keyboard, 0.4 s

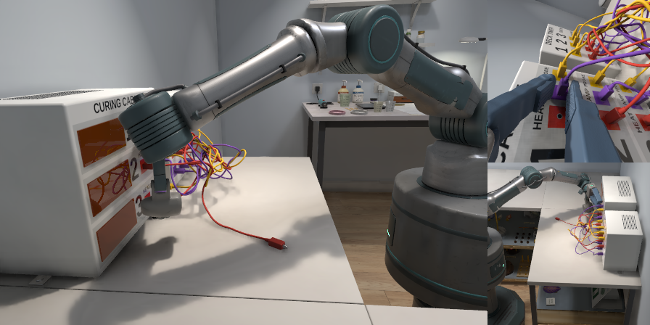R -192 121 641, -30 18 94, 2 98 -19, 21. Base. Camera 314, -1 30 96, 100 3 0

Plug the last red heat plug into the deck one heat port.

> d13 r1 s31 k3 q4 l1
